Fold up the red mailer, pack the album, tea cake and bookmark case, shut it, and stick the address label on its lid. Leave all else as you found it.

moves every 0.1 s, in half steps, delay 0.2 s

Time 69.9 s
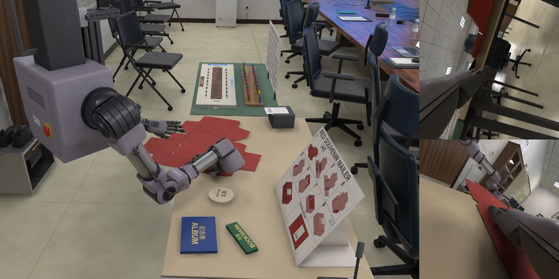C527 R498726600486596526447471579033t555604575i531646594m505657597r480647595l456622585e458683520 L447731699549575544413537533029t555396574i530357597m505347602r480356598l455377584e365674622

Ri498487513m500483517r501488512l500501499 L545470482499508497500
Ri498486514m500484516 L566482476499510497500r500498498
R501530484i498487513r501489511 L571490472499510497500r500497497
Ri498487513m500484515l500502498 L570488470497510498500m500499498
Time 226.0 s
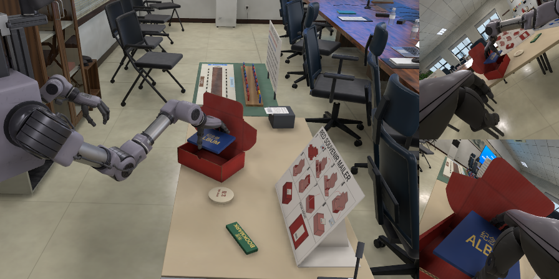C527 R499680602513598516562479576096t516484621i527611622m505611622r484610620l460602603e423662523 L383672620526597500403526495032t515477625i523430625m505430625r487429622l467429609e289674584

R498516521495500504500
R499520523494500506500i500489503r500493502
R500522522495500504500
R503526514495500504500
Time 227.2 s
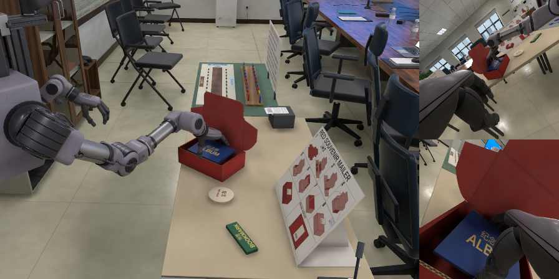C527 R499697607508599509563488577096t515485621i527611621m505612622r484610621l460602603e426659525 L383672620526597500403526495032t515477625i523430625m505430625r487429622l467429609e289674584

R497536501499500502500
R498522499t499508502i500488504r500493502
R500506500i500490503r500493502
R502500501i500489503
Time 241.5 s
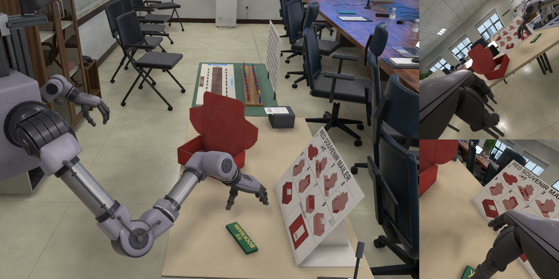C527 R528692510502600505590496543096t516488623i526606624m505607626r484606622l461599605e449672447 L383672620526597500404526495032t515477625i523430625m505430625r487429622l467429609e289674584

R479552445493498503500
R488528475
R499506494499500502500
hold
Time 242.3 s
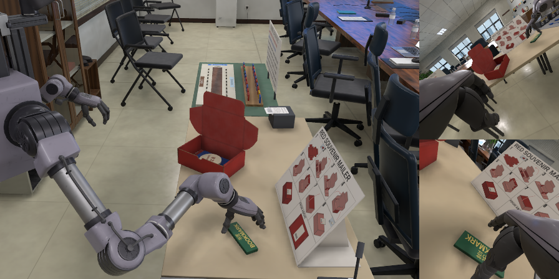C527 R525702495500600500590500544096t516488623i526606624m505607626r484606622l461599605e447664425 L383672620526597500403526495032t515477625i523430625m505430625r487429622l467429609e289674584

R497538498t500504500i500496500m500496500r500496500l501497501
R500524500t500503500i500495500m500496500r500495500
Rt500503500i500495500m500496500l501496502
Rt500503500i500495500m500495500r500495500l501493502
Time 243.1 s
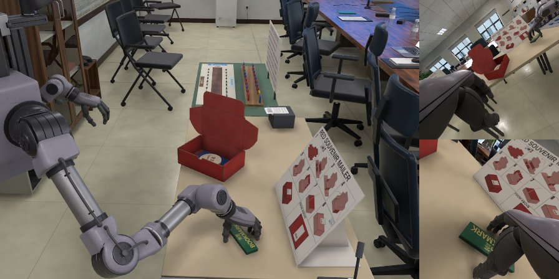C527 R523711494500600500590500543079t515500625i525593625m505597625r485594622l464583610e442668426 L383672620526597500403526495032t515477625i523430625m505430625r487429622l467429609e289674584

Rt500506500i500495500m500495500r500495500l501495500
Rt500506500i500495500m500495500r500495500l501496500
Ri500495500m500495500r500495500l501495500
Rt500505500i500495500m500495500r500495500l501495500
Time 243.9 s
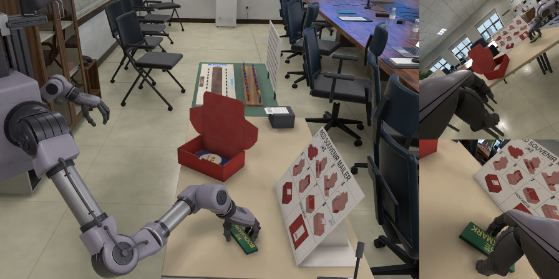C527 R523711494500600500590500543057t515511624i524580625m505586625r486581622l467572609e442668426 L383672620526597500403526495032t515477625i523430625m505430625r487429622l467429609e289674584

Rt500505500i500495500m500495500r500495500l501495500
Rt500504500i500495500m500495500r500495500l501495500
Rt500504500i500495500m500495500r500495500l501495500
Rt500504500i499495500m500495500r500495500l501495500
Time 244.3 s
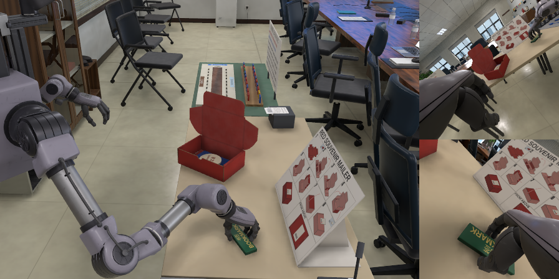C527 R523711494500600500590500543046t515517624i523576625m505580625r487575622l468565609e442668426 L383672620526597500403526495032t515477625i523430625m505430625r487429622l467429609e289674584

Rt500499500i499494500m500495500r500499500l501495500
Ri500499500m500495500l501495500
Rm500495500l501495500
Rt500501500m500495500l501495500
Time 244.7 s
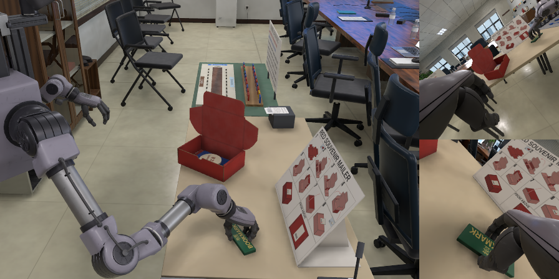C527 R524711494500600500590500543041t515517624i523572626m505574625r487572622l469559609e442668426 L383672620526597500404526495032t515477625i523430625m505430625r487429622l467429609e289674584

R498500499t500502500i500498500m500501500r500499500l500499500
R498490499t500510499i500494499m500499500l498512500
R500476500t501518497i499491498m500497499r500498499
R502454501t502522495i499489497m500494498r500497499
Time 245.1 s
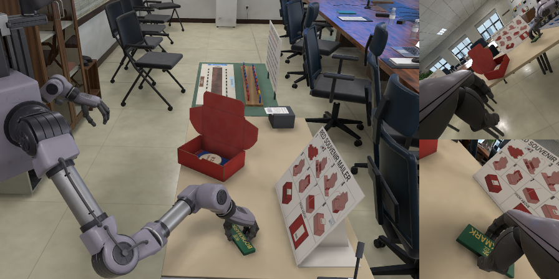C527 R523710494500600500590500543040t515516624i523572626m505572625r487572622l470555609e442668426 L383672620526597500403526495032t515477625i523430625m505430625r487429622l467429609e289674584

R504436505
R514428526504502498500t502521495i499487497m500493498l500499500
R528428552508504496500
R528446581509504497500
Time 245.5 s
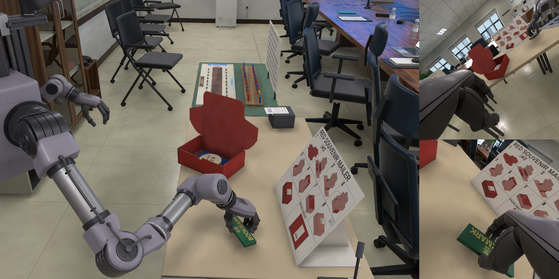C527 R524700495500600500590500543037t515519624i523571625m505571625r487571621l468567610e446663423 L383672620526597500404526495032t515477625i523430625m505430625r487429622l467429609e289674584

R518466596508500498500
R506480604506496499500
R497486606503494499500
R490492606503492499500
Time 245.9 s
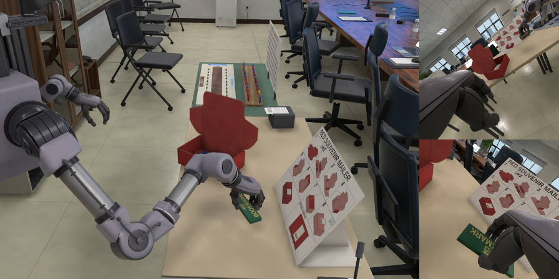C527 R529690512502600507591495542037t515519624i523571625m505571625r487571621l468565610e449670442 L383672621526597500403526495032t515477625i523430625m505430625r487429622l467429609e289674584

R486494608503490499500
R481496605502488501500
R477494604502488501500
R474494602501488498500
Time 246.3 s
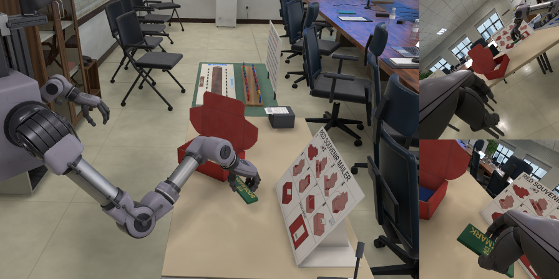C527 R527689534501600509588495547037t515519624i523571625m505571625r487571621l468565610e447676470 L383672620526597500403526495032t515477625i523430625m505430625r487429622l467429609e289674584

R471494603501486498500
R467492601501484498500
R466490600499484497500
R461490599499484497500
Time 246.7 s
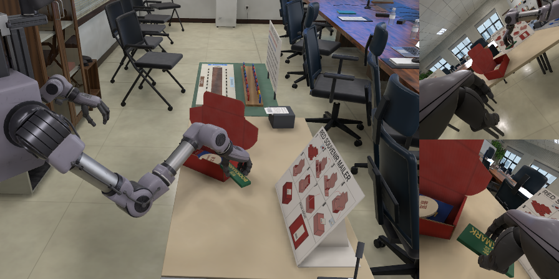C527 R521687556500600509583494556037t515519624i523571625m505571625r487571621l468565610e442674491 L383672620526597500403526495032t515477625i523430625m505430625r487429622l467429609e289674584

R457490599499484497500
R456488596501482496500
R453488594501482496500
R449488596499480494500
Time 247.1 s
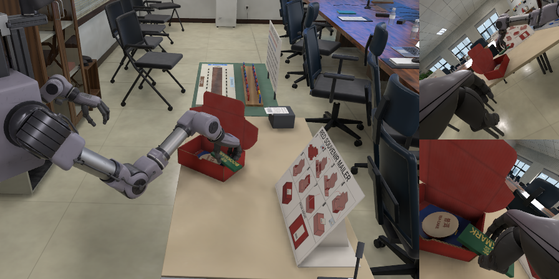C527 R513685576501600509576493565037t515519624i523571625m505571625r487571621l468565610e436669508 L383672621526597500403526495032t515477625i523430625m505430625r487429622l467429609e289674584

R446490594499480494500
R444496590500480493500
R443502583500482493500
R464504551499488494500
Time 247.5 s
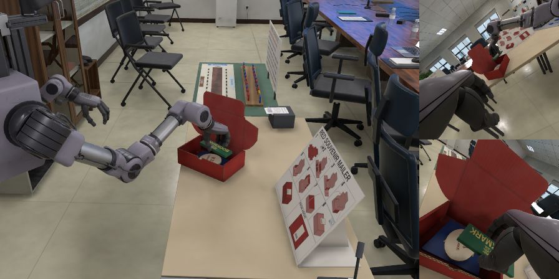C527 R502683596504600508565491575037t515519624i523571625m505571625r487571621l468565610e430662520 L383672621526597500403526495032t515477625i523430625m505430625r487429622l467429609e289674584

R488500518
hold
hold
hold
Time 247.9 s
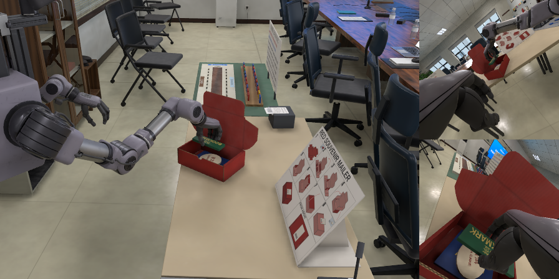C527 R496683605507599508559490580037t515519624i523571625m505571625r487571621l468565610e425658526 L383672621526597500403526495032t515477625i523430625m505430625r487429622l467429609e289674584

hold
R504524505499500502500
R507548512495500504500
R508560513494500506500
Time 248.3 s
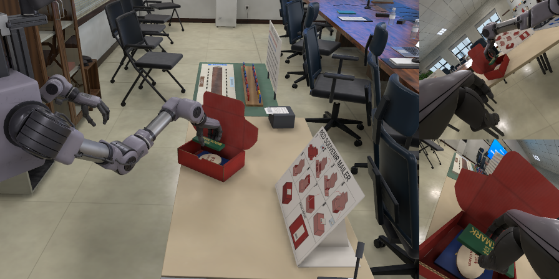C527 R496684605506599508559490580037t515519624i523571625m505571625r487571621l468565610e425658526 L383672620526597500403526495032t515477625i523430625m505430625r487429622l467429609e289674584

R508556513493500507500
R507550507491500506500
R504546505492500504500
R501534503
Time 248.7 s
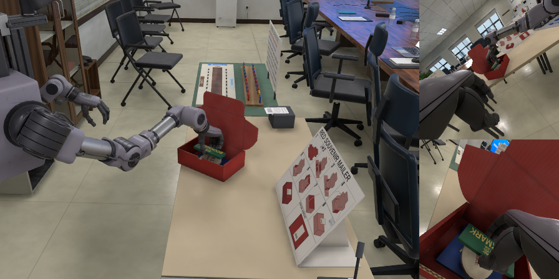C527 R498696608501600503560497580037t515519624i523571625m505571625r487571621l468565610e428655527 L383672620526597500403526495032t515477625i523430625m505430625r487429622l467429609e289674584

R499524502499500502500
R500512500
hold
hold
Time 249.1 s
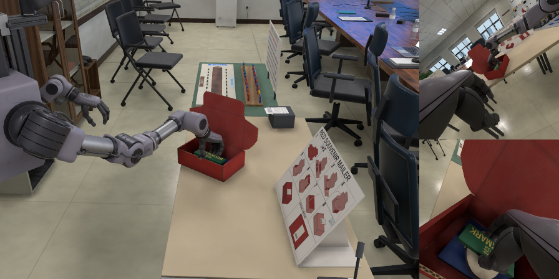C527 R498703608499600500560500580037t515519624i523571625m505571625r487571621l468565610e431652528 L383672620526597500403526495032t515477625i523430625m505430625r487429622l467429609e289674584

hold
Rt501516497i499491498m500494498r500498500 L510500521491490496500t500501500i500499500m500499500r500499500l500499500
R500496500t500505499i500497499m500498499r500499500 L523502541482480495500t500505500i500495500m500495500r500495500l499496500
R498474499504500498500t500499500i500501500m500501500r500501500 L531502551477474492500t500508500i501492500m500492500r499492500l498492500
R498450496507500493500l500501500 L532502550477474492500t500511500i501490500m500490500r499490500l498492500
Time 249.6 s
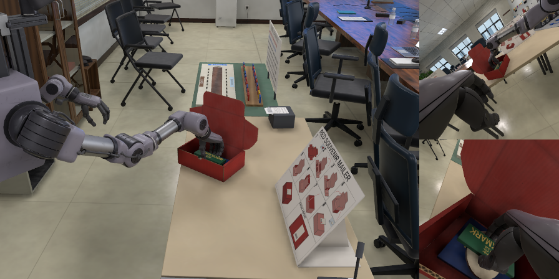C527 R498703608500600500560500580037t515519624i523571625m505571625r487571622l468565610e431652528 L383672622527596498404526492032t515477625i523429625m505430625r487429622l467428609e289674584

R494440491509500494500i500501500m500501500r500501500l500502500 L529504547477476492500t500510500i501491500m500491500r499491500l498492500
R492440490509500494500t501500500i500501500m500501500r500501500 L530504546476476494500m500494500l499494500
R493440488506500494500t500498500i500503500m500503500r500503500l499504500 L533502545476476494500
R489442488506502499500t500494500i501507500m500507500r499508500l498508500 L535502542476478494500
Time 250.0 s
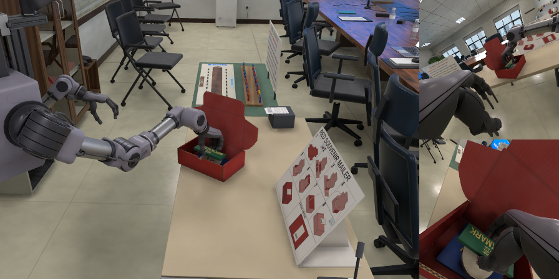C527 R497695607503600504560495580041t515517624i523572625m505573625r487572622l468566610e428656527 L390672632533593487409528471054t515488625i524419625m505419626r486418622l465419609e299676586

R482442502510504511500t500493500i501509500m500509500r499509500l497512500 L536502540477478492500
R475444520515504524500t500496500l497512500 L535504537474478492500
R471438529515504532500t500499500m500503500 L538504537474478492500
R470434528516504534500 L541502536474480492500
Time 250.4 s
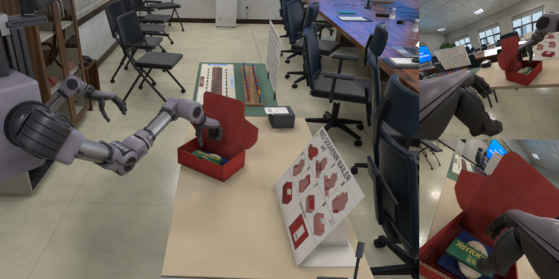C527 R495682606503599510561490579052t515512624i523579625m505579625r486579622l466575610e425658526 L397673640541588476416525452059t515490625i524416625m505416625r486416622l464415609e309676588

R465430527515502536500 L543502533473480494500
R462428525513500535500 L543502529473480494500
R459422523513498535500 L547502526471482493500
R456420519511496534500 L548502525471482493500
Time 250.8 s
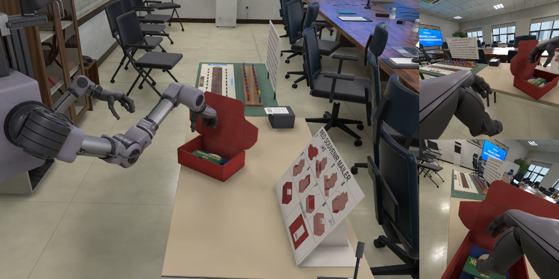C527 R487669612480596522565496576057t515511624i524582625m505582625r486582622l465582610e428652529 L406673647549580465426517435059t515490625i524416625m505416625r486416622l464415609e319675590

R454414515510494535500 L551502521470482495500
R452412511509492534500 L548500517472484496500
R451412506508490532500 L533500512483490496500
R449412505506490530500
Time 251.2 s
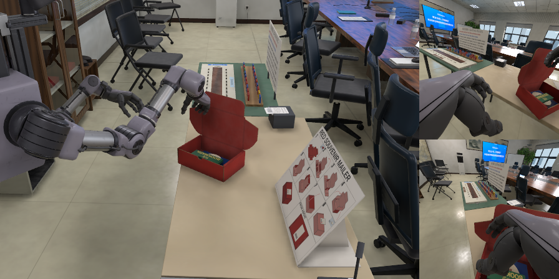C527 R477652617457586529563505578056t515511624i524582625m505582625r486582622l465582610e432646532 L416673652558569455435505424059t515490625i524416625m505416625r486416622l464415609e330672592

R449416498503488528500 L500500500500500500500
R451418494501488527500 L498500499
R470448495501492517500
R489478498
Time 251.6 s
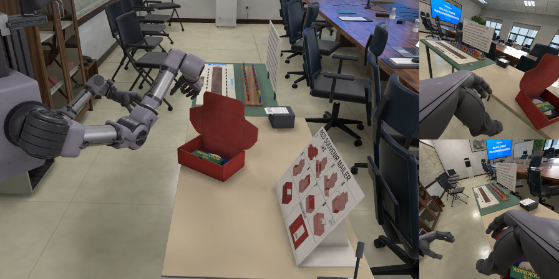C527 R466633618438573528555514582056t515511624i524582625m505582625r486582622l465582610e434639534 L421673653560564453438500421059t515490625i524416625m505416625r486416622l464415609e334670592

hold
hold
hold
hold
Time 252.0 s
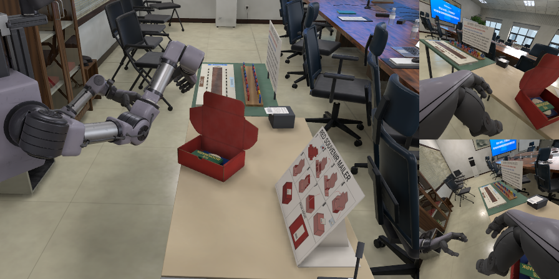C527 R461626617432568526551518584056t515511624i524582625m505582625r486582622l465582610e436636535 L421673653560564453438500421059t515490625i524416625m505416625r486416622l464415609e334670592

hold
R502502501
L502500501
hold
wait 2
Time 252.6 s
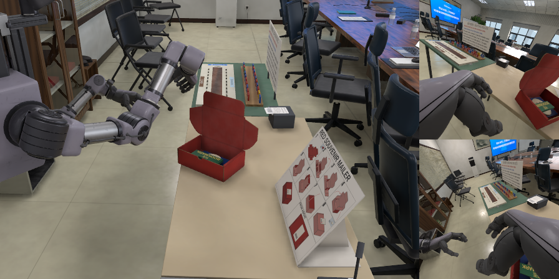C527 R462626617432568526551518584056t515511624i524582625m505582625r486582622l465582610e436636535 L421673653560564453438500421059t515490625i524416625m505416625r486416622l464415609e334670592

B503498500
B509491501
L503498499 B519481502
B528471503
B537463504
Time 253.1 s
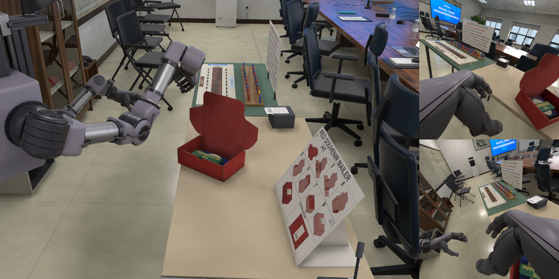C527 R463626617432568526551518584056t515511624i524582625m505582625r486582622l465582610e438636535 L422673654560564453438500421059t515490625i524416625m505416625r486416622l464415609e336670592

B542458505
B546455505
B545455505
B544456505
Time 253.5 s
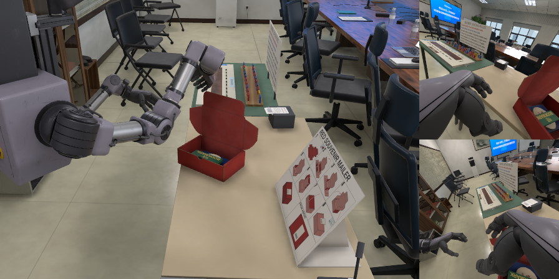C527 R482626619431568526550518585056t515511624i524582625m505582625r486582622l465582610e457636537 L440673655561564453439500421059t515490625i524416625m505416625r486416622l464415609e355670593

B539461505
B533467504
B524475503
B514486501
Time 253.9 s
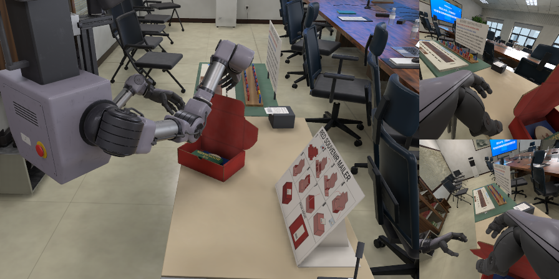C527 R506626622431568525548518586056t515511624i524582625m505582625r486582622l465582610e482636540 L464673658562564454440500420059t515490625i524416625m505416625r486416622l464415609e379670594

hold
hold
hold
hold
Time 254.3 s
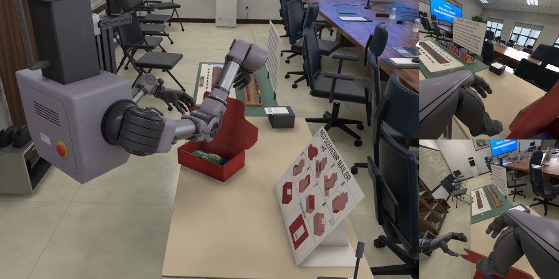C527 R516626624431568524548518586056t515511624i524582625m505582625r486582622l465582610e492636541 L474673659562564455441500419059t515490625i524416625m505416625r486416622l464415609e389670595

hold
hold
hold
hold
